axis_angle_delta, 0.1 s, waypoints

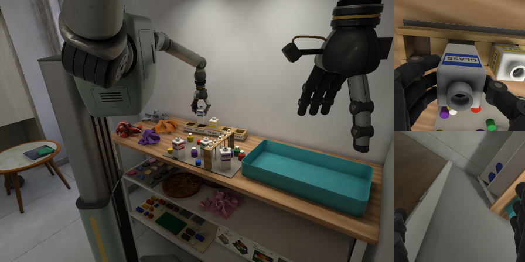R 515 -383 512, 0 0 -100, 0 100 0, 126, tips 0 -75 145, 23 74 147, 0 74 147, -23 74 147. L 295 718 157, -1 0 -100, 90 -44 -1, 45, tips 0 33 145, 23 -30 146, 0 -30 147, -23 -30 147. Base. Camera 289 -753 670, -2 91 -41, 100 0 -5

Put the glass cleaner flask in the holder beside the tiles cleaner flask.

right position: 0.0 0.0 0.0
left position: 0.1 0.1 -1.0; rotation: 0.92 -0.04 0.39 0.1; gripper: 3.1; thumb: 0.0 -1.2 -0.3; index: 0.0 0.6 -0.1; middle: 0.0 0.7 -0.1; ring: 0.0 0.7 -0.1
base: 0.0 0.0 -0.1
